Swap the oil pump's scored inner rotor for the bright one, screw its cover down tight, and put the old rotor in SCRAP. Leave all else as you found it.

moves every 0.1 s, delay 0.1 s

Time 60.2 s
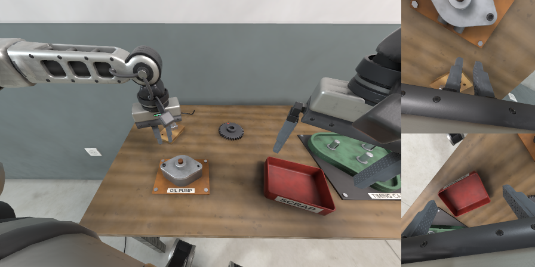C544 R548548286500600500417500555110e611498252 L472575323500600501400500491019e402516310 E519544

L502500480499550500500e498500499
L502500481500551500500
L502500481500551500500
L501501482500551500500
L501502483500549500500
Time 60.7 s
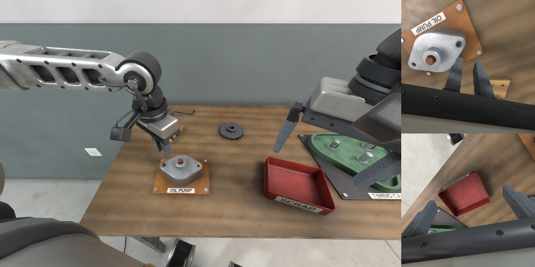C544 R548548286500600500417500555110e611498251 L473575313500600500435500576019e401517310 E519544

L501503486500540500500e502500501
L501506490500529501500e502498502
L501509494500515500500
L501511496500505500500
L500508498
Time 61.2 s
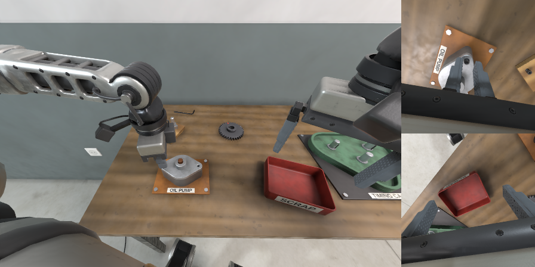C544 R548548286500600500417500555110e611498251 L474579307500600500485500599019e402518311 E519544

hold
hold
L500500500
L500500500500496500481
L500500500500475500500
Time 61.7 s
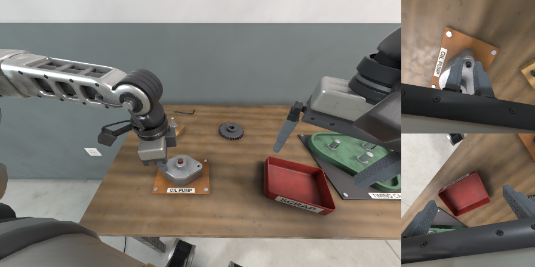C544 R548548286500600500417500555110e611498251 L474580307500600500483500599011e402518311 E519544

L500500500500453500500
L500500500500443500500
L500500500500442499500e500497499
L500500500500442499500
L500500499500441500500
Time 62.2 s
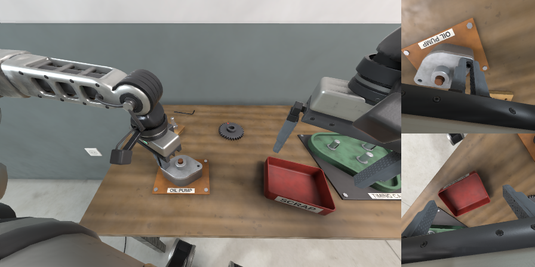C544 R548548286500600500417500555110e611498252 L474580307500600501408500539009e402518311 E519544

L500500499499441500500e501498500
L501500499499441499500
L501500499500441499500
L501500499500441500500e499497500
L501500499500441500500
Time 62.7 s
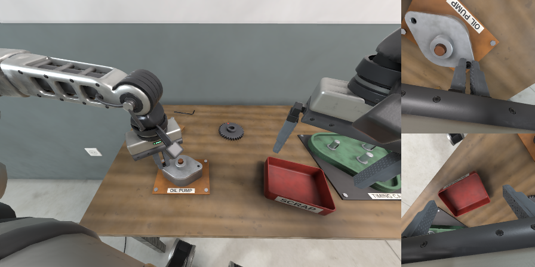C544 R548548286500600500417500555110e612498251 L474580307500600500424500435009e403517311 E519544

L501500500500441499500
L501500500500441499500
L501500500500441499500e499497499
L501500500500442500500
L501500500500442500500
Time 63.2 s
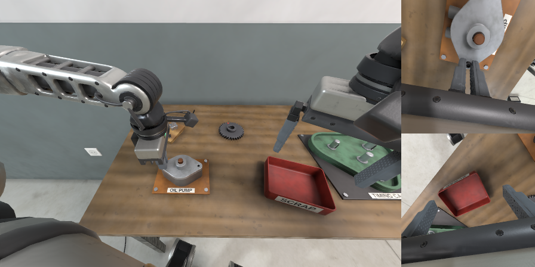C544 R548548286500600500417500555110e611498251 L474580307500600500524500403009e403516310 E519544

L501500500500441499500
L501500500500441499500e500497499
L501500500500441500500
L501500500500441500500
L501500500500441500500e501498500
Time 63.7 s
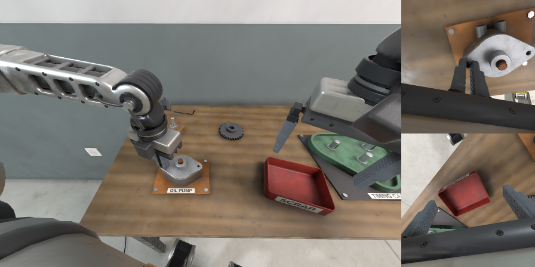C544 R548548286500600500417500555110e611498252 L474580307500600500598500478009e402516310 E519544

L501500500500441500500
L501500500500441500500
L501500500500441500500e500496500
L500500500500441500500
L500500500500445500500
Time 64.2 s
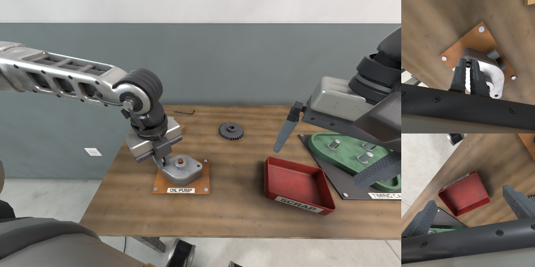C544 R548548286500600500417500555110e611498251 L474580307500600500563500578009e403514310 E519544

L500500500500466500500
L500500500500488500500
hold
hold
L500500500500525500510
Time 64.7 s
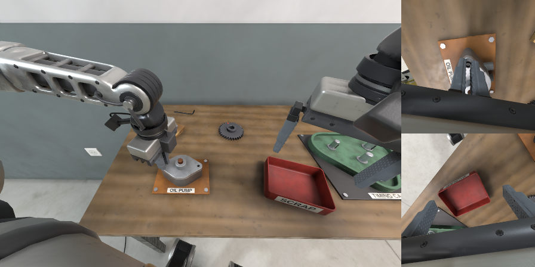C544 R548548286500600500417500555110e611498251 L474580307500600500537500593009e403514310 E519544

L500500500500549500500e500500500
L500500500500558500500
L500500500500558500500
L500500500500559500500e500501500
L500500500500559500500
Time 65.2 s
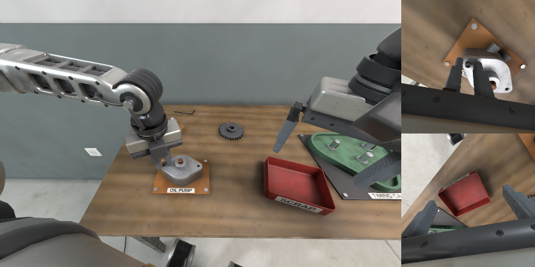C544 R548548286500600500417500555110e611498251 L474580307500600500598500517019e403515310 E519544

L500500500500559500500
L500500500500558500500e499500500
L500500500500558500500
L500500500500559500500
L500501500500559500500e499501500
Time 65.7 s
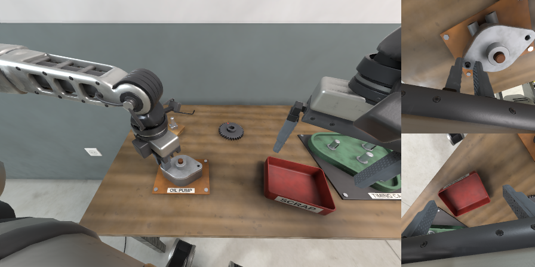C544 R548548286500600500417500555110e611498251 L474580307500600500560500420019e403516311 E519544

L500500500500559500500
L500500500500559500500
L500500500500559500500e499501500
L500500500500559500500
L500500500500558500500
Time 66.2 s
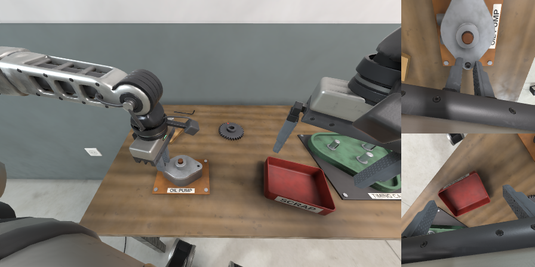C544 R548548286500600500417500555110e611498252 L474580307500600500455500411019e403517311 E519544

L500500500500558500500e501502500
L500500501500559500500
L500500500500559500500e501501500
L500500500500559500500
L500500500500559500500e501500500
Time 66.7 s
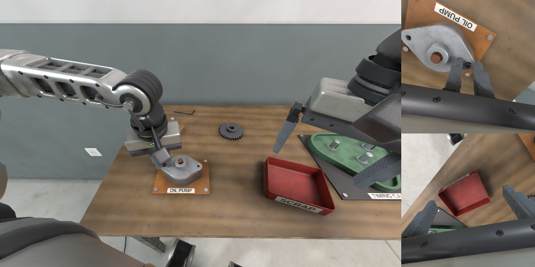C544 R548548286500600500417500555110e611498252 L474580307500600500400500500019e402518311 E519544

L500500500500558500500
L500500500500558500500
L500500500500559500500e501500500
L500500500500559501500
L500500500500551500481
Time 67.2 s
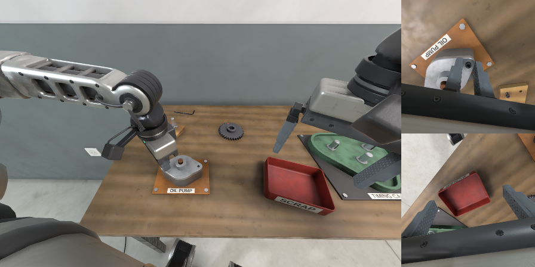C544 R548548286500600500417500555110e611498252 L474580307500600500455500589019e402518311 E519544

L500500500500510500500
L500500500500466500500e502497500
L500500500500445500500
L500500500500441500500
L500500499500441500500
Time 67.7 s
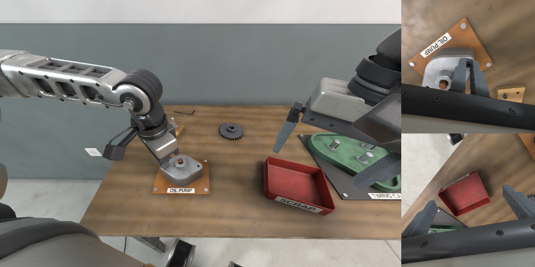C544 R548548286500600500417500555110e611498251 L474580307500600500418500557009e402518311 E519544

L500500499500441500500e501497500
L500500499500441500500
L501500499500441500500
L501500499500441499500e500496499
L501500499500442499500
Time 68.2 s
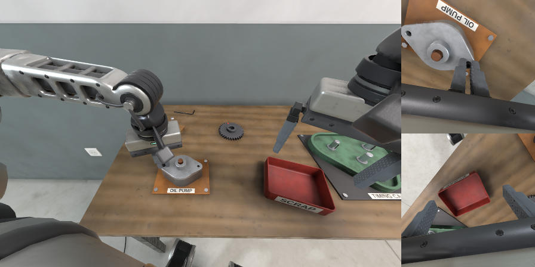C544 R548548286500600500417500555110e612498251 L474580307500600500412500452009e403517311 E519544

L501500499500442499500
L501500499500441499500
L501500499500441499500e501499500
L501500500500441499500
L501500500500441499500e500497499
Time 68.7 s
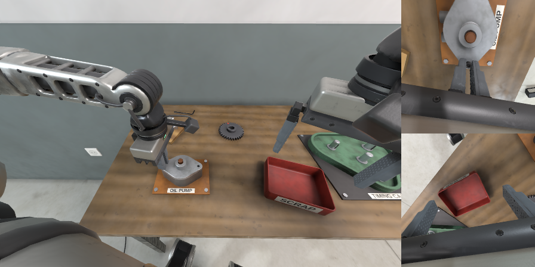C544 R548548286500600500417500555110e611498252 L474580307499600500503500400009e402517311 E519544

L502500500500441499500
L501500500500441499500
L501500500500441499500e501497499
L501500500500441500500
L501500501500441500500
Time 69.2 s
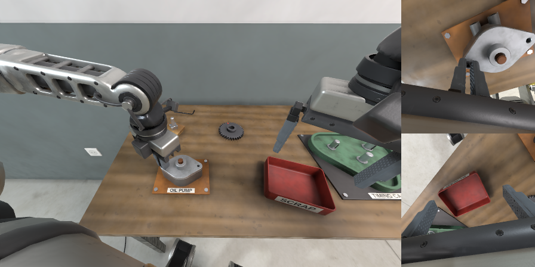C544 R548548286500600500417500555110e611498252 L474580307500600500591500459009e402515310 E519544

L501500501500441500500
L501500501500441500500e499496500
L501500501500441500500
L501500501500441500500
L500500501500441500500
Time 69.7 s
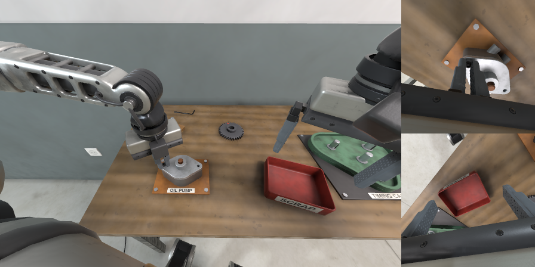C544 R548548286500600500417500555110e611498252 L474580307500600500578500563009e403514310 E519544

L500500501500445500500e499496499
L500500500500466500500
L500500500501488500500
hold
L500500500500500500500
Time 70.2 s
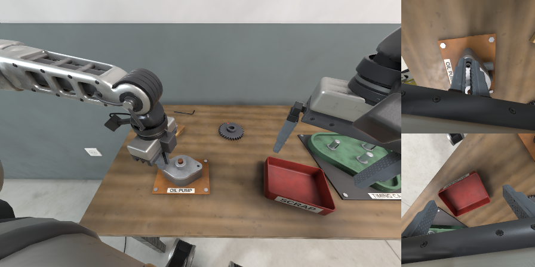C544 R548548286500600500417500555110e611498252 L474580307500600500535500594009e403513310 E519544

hold
L500500500500504500510
L500500500500525500500
L500500500500547500500
L500500500500557500500
L500500500500558500500e500501500
